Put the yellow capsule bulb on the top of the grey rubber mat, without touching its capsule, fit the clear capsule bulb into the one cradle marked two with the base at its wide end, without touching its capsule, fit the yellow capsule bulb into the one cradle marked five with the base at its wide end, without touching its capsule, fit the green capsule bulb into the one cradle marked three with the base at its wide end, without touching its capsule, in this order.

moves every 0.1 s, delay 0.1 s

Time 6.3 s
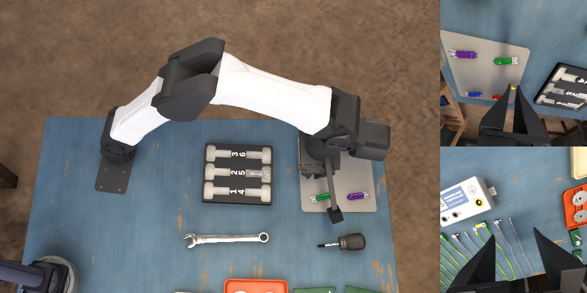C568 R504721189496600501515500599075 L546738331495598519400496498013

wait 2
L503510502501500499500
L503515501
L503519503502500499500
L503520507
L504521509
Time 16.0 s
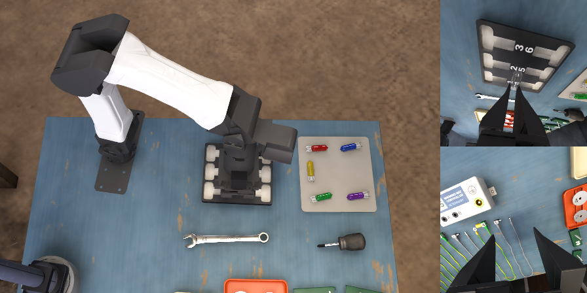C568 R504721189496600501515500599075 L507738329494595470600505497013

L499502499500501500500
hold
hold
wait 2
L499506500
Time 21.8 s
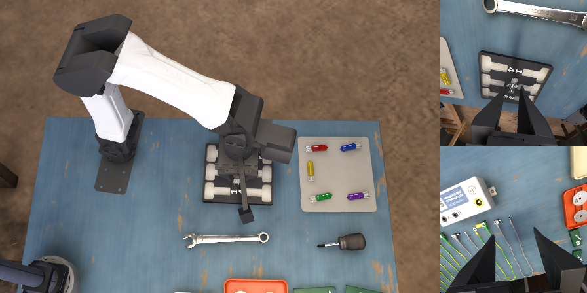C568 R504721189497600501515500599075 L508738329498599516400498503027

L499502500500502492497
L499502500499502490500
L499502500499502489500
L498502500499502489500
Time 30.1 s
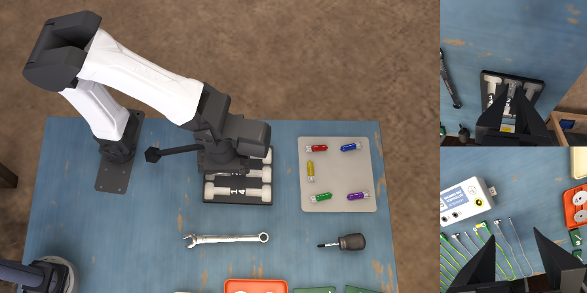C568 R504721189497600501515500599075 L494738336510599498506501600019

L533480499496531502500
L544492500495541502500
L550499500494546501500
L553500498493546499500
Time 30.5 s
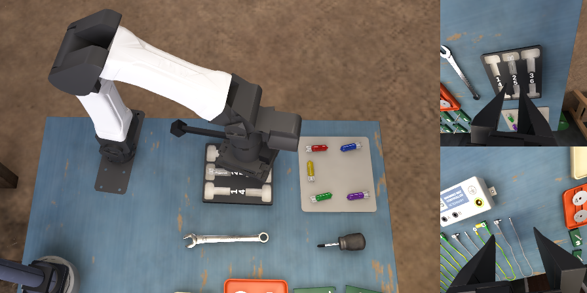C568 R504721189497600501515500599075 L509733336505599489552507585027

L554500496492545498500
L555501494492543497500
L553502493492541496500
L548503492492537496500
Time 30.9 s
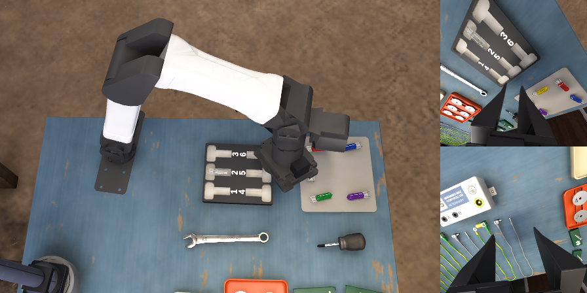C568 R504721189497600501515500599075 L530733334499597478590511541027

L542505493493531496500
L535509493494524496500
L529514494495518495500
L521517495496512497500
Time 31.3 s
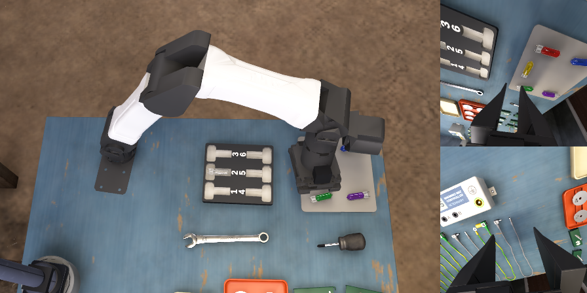C568 R504721189497600501515500599075 L544736331496596471600507507027

L511516498498506499500
L505512499
hold
hold
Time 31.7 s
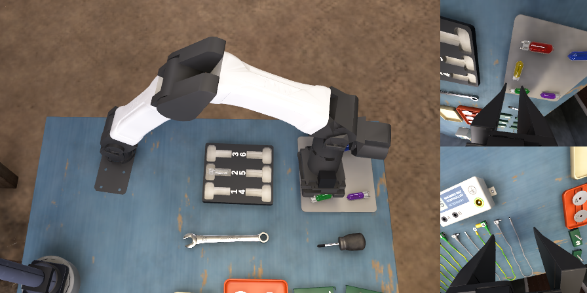C568 R504721189497600501515500599075 L546740330495595470600505502027

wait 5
L500506502501499500500
L500510503502498500500
L500513505502498500500
L500512504
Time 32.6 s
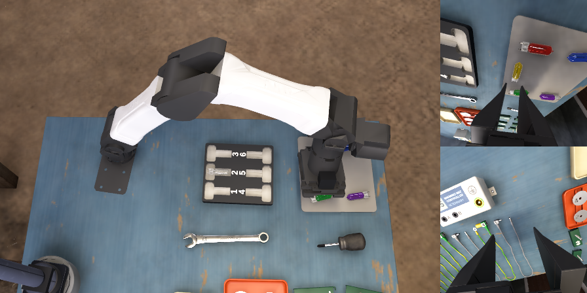C568 R504721189497600501515500599075 L546741331496596471600505503027

L500512501
L500511500501500501500
hold
hold
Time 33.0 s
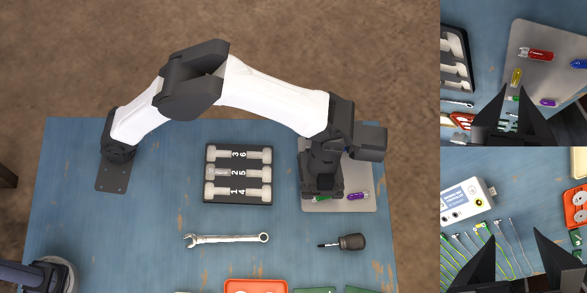C568 R504721189497600501515500599075 L547745331496596472600505503027

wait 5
L499502500500500501500
L499500498499500500500
hold
hold
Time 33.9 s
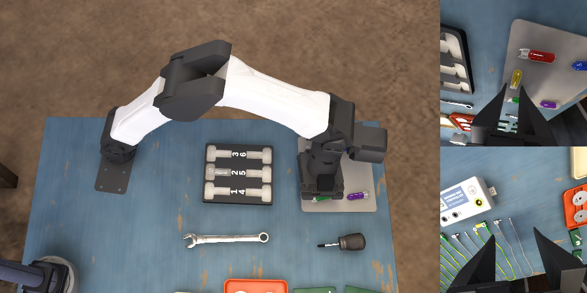C568 R504721189497600501515500599075 L547745331496596471600505503027

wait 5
L500499499499500500497
hold
L500499499500500500497
hold
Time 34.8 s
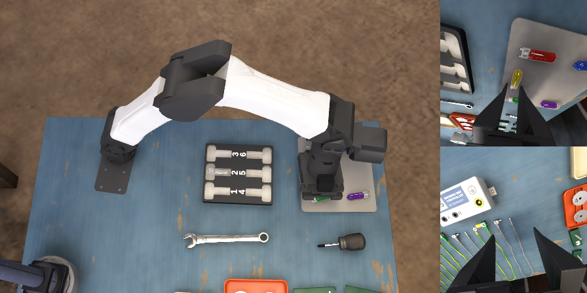C568 R504721189497600501515500599075 L547745331496596471600505503021

L500499501500500500497
L500499500
L500499499500500500497
hold
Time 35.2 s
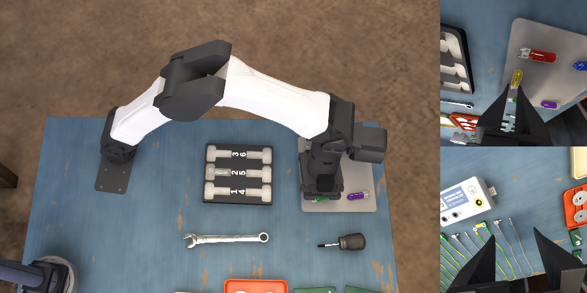C568 R504721189497600501515500599075 L546745331496596471600505503015

L500499501500500500497
L500499500
L500500499500500500497
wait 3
L500491500
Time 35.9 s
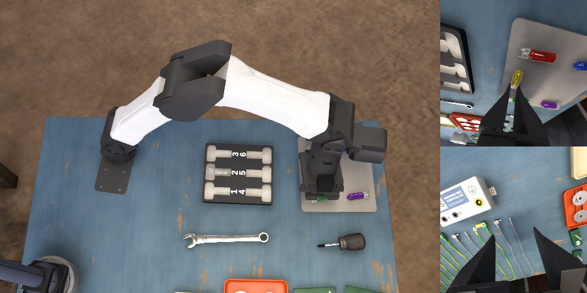C568 R504721189497600501515500599075 L546745331496596471600505503013

L499482501501499500500
L495473503502493500500
L490469505504484500500
L483475505505474500500
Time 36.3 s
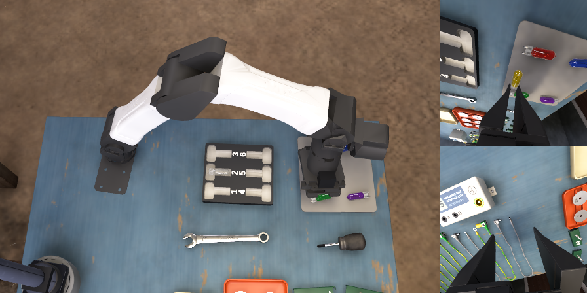C568 R504721189497600501515500599075 L544736332498597474598506517013

L478486507506466500500
L473496507505462500500
L473499505505460500500
L474499503504459499500
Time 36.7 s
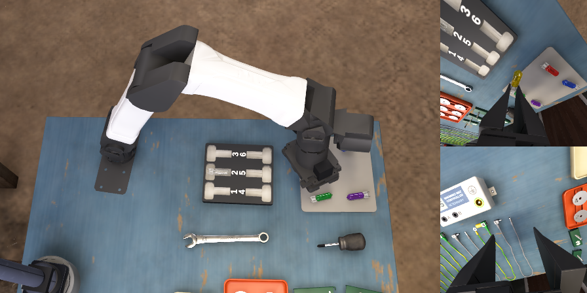C568 R504721189497600501515500599075 L536735334508598481582504557013

L475498502503459498500
L477499501501460497500
L480500500500461496500
L484502499500465496500
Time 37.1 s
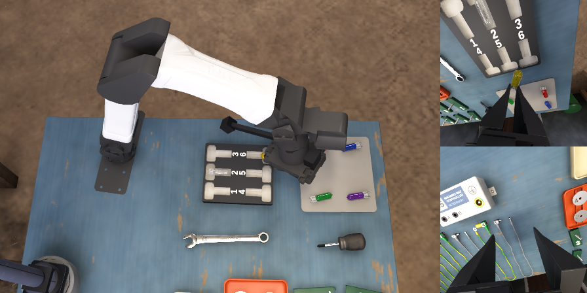C568 R504721189497600501515500599075 L527735335519598491542501591013

L487504498499470496500
L491508498499475496500
L493512499499480496500
L497514500499487498500
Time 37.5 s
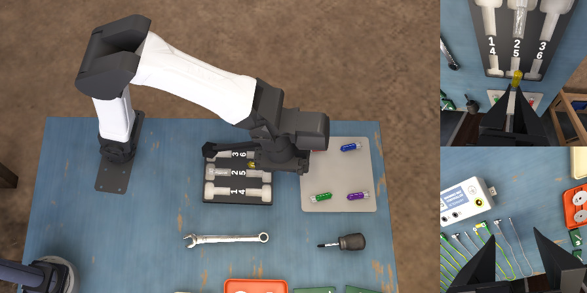C568 R504721189497600501515500599075 L523738334526597497508501600013

L498513500500494499500
L500508499
hold
hold
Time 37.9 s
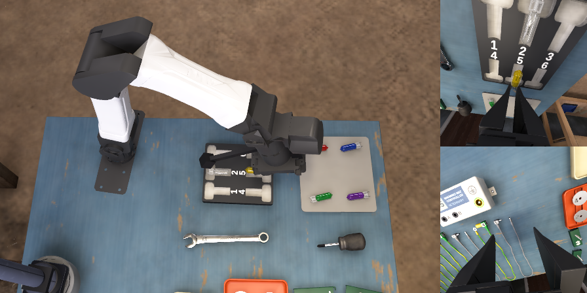C568 R504721189497600501515500599075 L523741334527596498503501600013

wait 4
L500506501500499500500
L501509501501498500500
L501511500
L502511501
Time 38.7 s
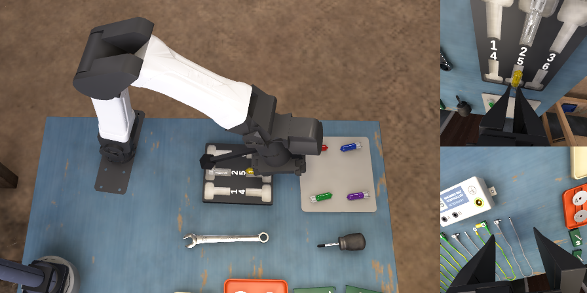C568 R504721189497600501515500599075 L523743334527596499502500600013

L502510501
L501508500
L500505500
hold
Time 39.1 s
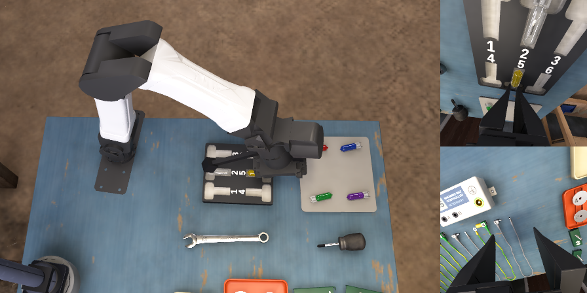C568 R504721189497600501515500599075 L524745334527596499502500600013

hold
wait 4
L499503501500499501507
hold
hold
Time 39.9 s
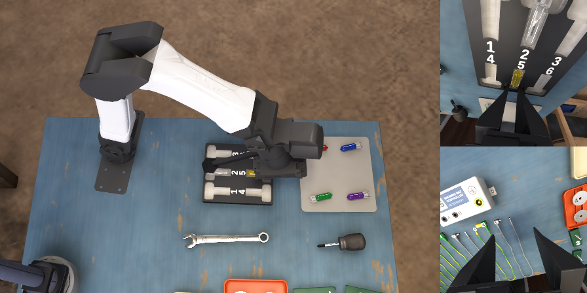C568 R504721189497600501515500599075 L524746334527596499501501600020

hold
L500497500500500500500
L500487500
L503476499500499500507
L509467495500497501500
L520470488500493503500
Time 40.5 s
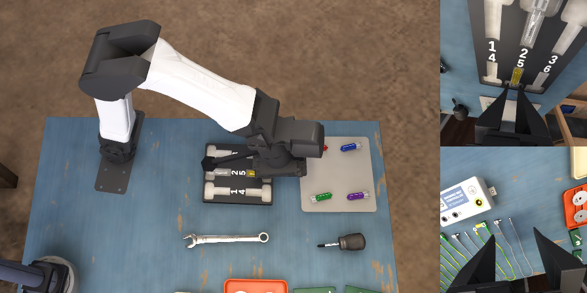C568 R504721189497600501515500599075 L524741334526597499501500600027

L533481480500488506500
L540494476500485509500
L539503476500485509500
L531508480501487508500
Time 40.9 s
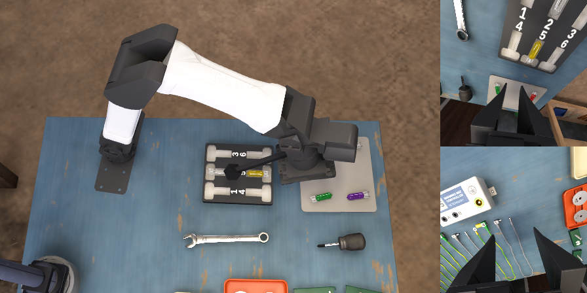C568 R504721189497600501515500599075 L537734326518598502485500599027

L524513485501491506500
L517517490501494504500
L511517495
L505513498
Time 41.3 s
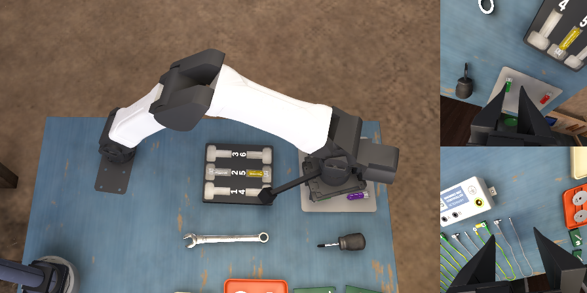C568 R504721189497600501515500599075 L546738321511599505474498597027

L503507499
L502503499500500499500
hold
hold
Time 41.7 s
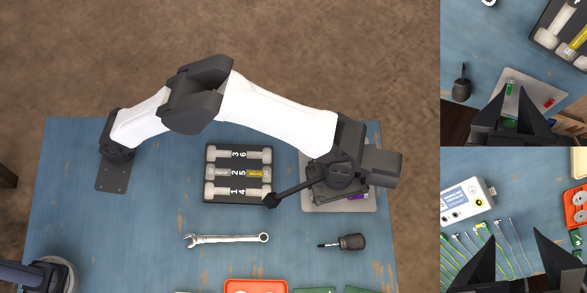C568 R504721189497600501515500599075 L547740321512599504474499596027

hold
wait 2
L499505498499500500500
L499508497498501500500
L498510497498501501500
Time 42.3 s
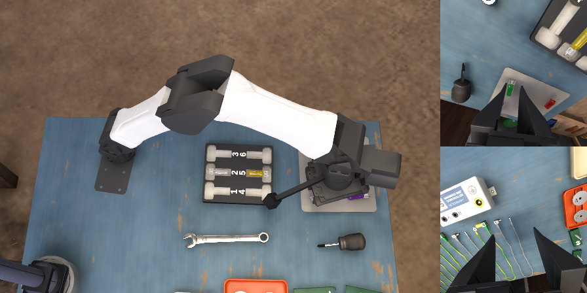C568 R504721189497600501515500599075 L547742321511599503474500597027

L499511496
L500510497
L500510500
L499508499
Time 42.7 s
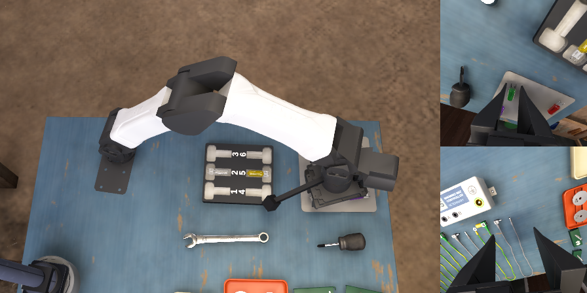C568 R504721189497600501515500599075 L547744320512599502474501597027

hold
hold
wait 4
L498504500500500501497
hold
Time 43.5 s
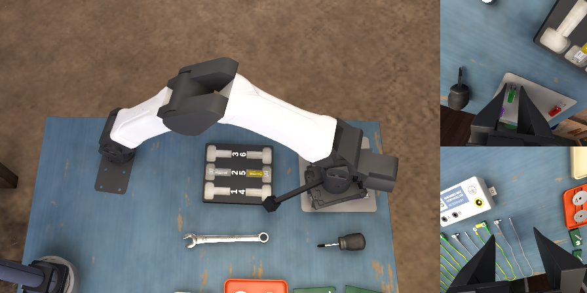C568 R504721189497600501515500599075 L547745320512599502474501597025

L498503498500501501497
L499503498500500501497
L499502499499500501497
L500502499499500501497
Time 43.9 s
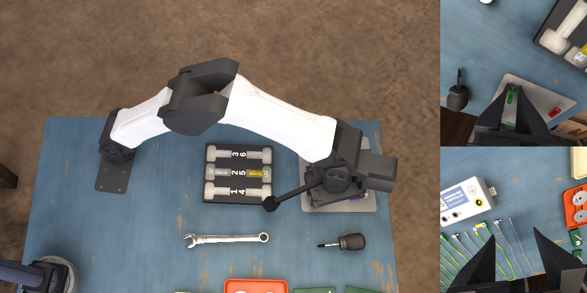C568 R504721189497600501515500599075 L547745320511599502474501597019

L499502499500501501497
L499501499500501500497
L500501499500500500497
L500501500500500500497
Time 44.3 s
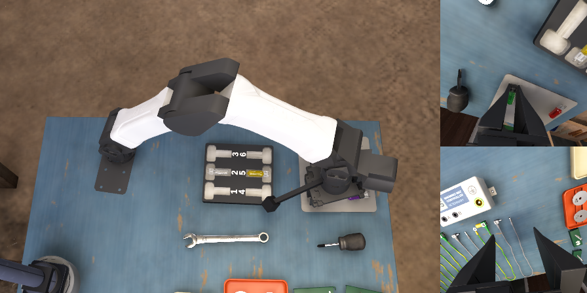C568 R504721189497600501515500599075 L547745320511599502475501597013

hold
hold
L500501499500500501497
hold
L500501500500500500500
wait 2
L500492500500500499500
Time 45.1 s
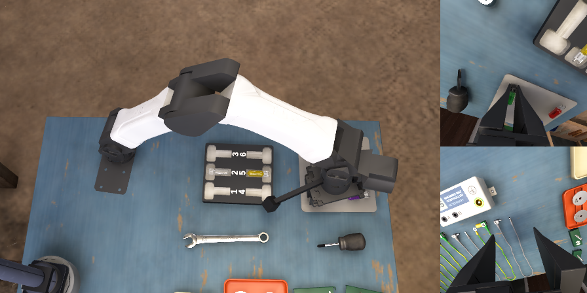C568 R504721189497600501515500599075 L546745320511599502475501597013

L499481502
L493469503500501499500
L487464507500503499500
L474471513499505498500
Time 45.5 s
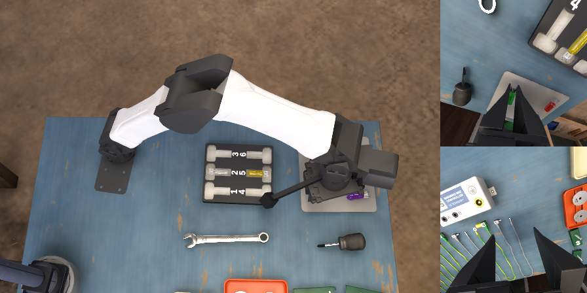C568 R504721189497600501515500599075 L544737322510599502476500597013

L462484519499506498500
L450495525500507500500
L447499527500508501500
L446499527500509501500
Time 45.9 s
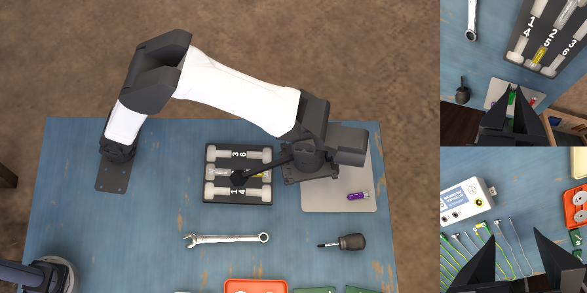C568 R504721189497600501515500599075 L528733330512599501485501599013

L446499526500509501500
L446500525499508500500
L447501524499508500500
L452502522499507500500
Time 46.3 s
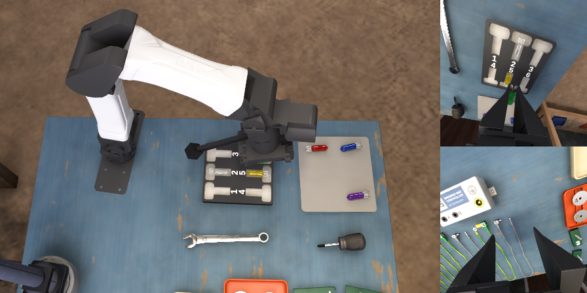C568 R504721189497600501515500599075 L508733339512599499495501600013

L460504518500506501500
L470511513500505501500
L477517509
L485518505499502501500
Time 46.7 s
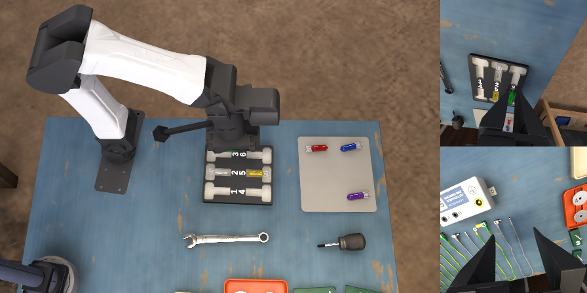C568 R504721189497600501515500599075 L496737345511599499502501600013

L492515502
hold
L499504500
hold
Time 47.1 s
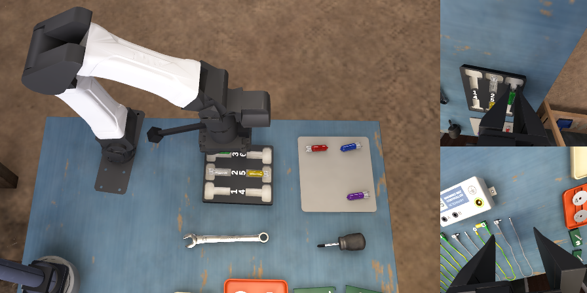C568 R504721189497600501515500599075 L494741345511599498503502600013

hold
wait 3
L499505501500500500500
L499509502501499500500
L499511501
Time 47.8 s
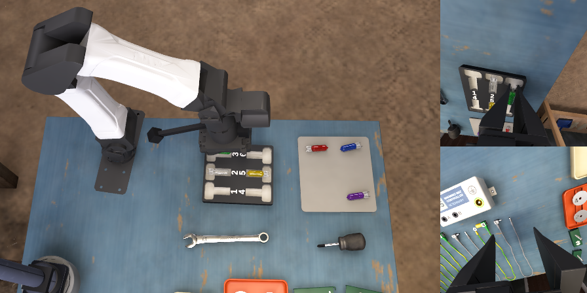C568 R504721189497600501515500599075 L494742346511599499502501600013

L500510501
L500509501
L499508500
L499505501500500501500
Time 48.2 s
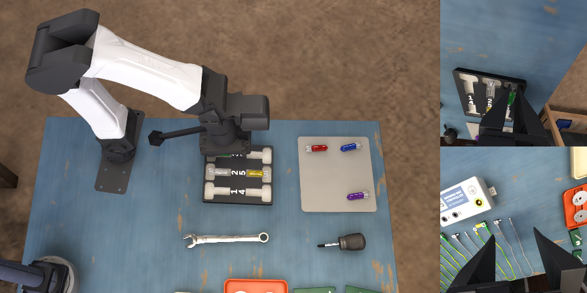C568 R504721189497600501515500599075 L494745346511599499502501600013

L499503501
hold
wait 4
L499501501500500500506
hold
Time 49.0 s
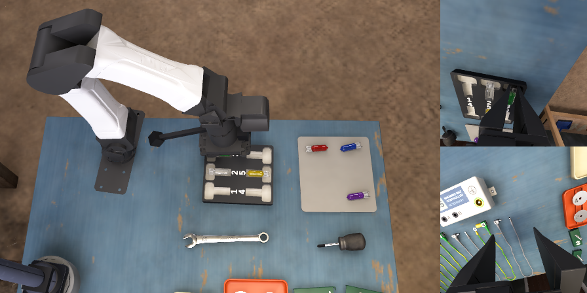C568 R504721189497600501515500599075 L494746346511599499502501600017

hold
hold
L500496500
L500487500
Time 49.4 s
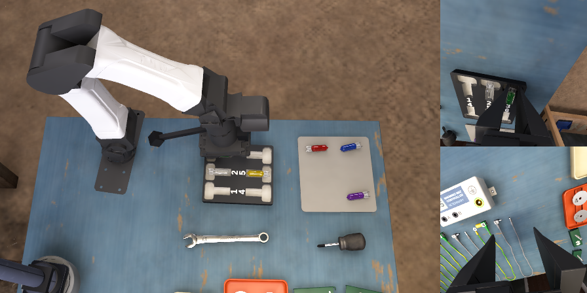C568 R504721189497600501515500599075 L494746346511599499502501600019

L501474501
L501462501
L499458501
L495461501
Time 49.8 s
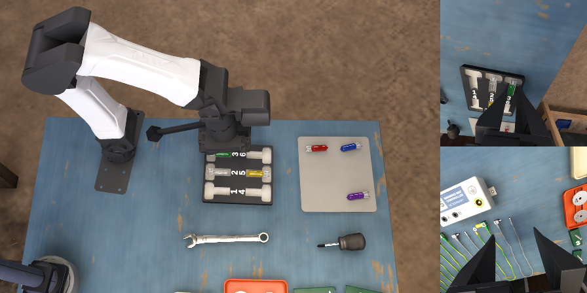C568 R504721189497600501515500599075 L493733346511599499502501600019

L494469501
L495477501
L497485501
L498492501
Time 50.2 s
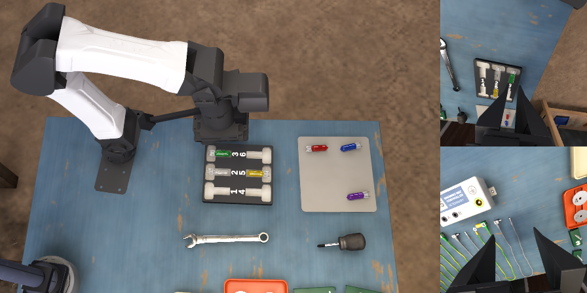C568 R504721189497600501515500599075 L491725346510599499502501600019

hold
hold
hold
hold
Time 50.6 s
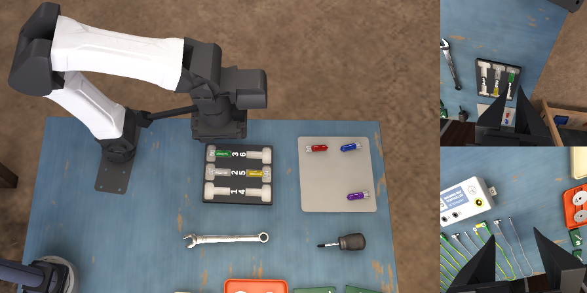C568 R504721189497600501515500599075 L491724346510599499502501600019

hold
hold
hold
hold
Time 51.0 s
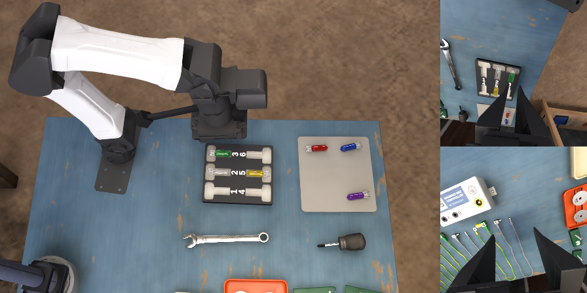C568 R504721189497600501515500599075 L491724346510599499502501600019

hold
hold
hold
hold
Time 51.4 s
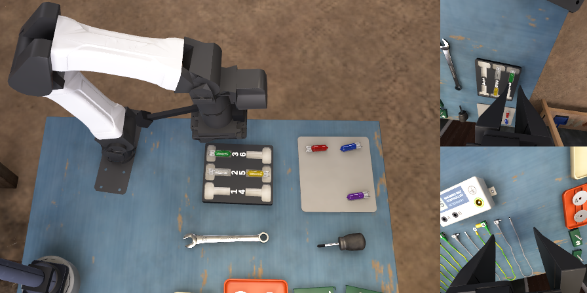C568 R504721189497600501515500599075 L491724346510599499502501600019

done
